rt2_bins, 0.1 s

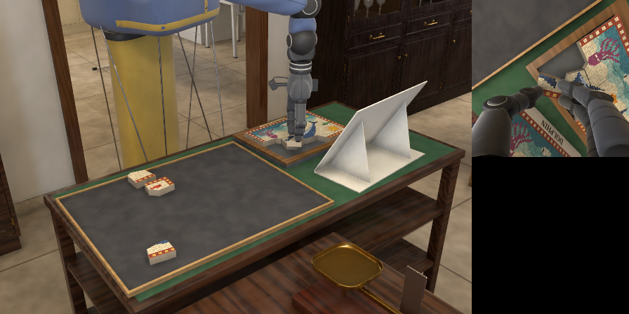R 786 -328 91, -1 -1 -100, -56 83 0, 25, tips 0 -24 177, 15 21 180, -15 26 178. Camera 1422 -1536 710, -51 73 -46, 82 57 -2

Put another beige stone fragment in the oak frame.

0 131 143 127 129 128 103 237 128 128 128 128 128 128 128 128 128
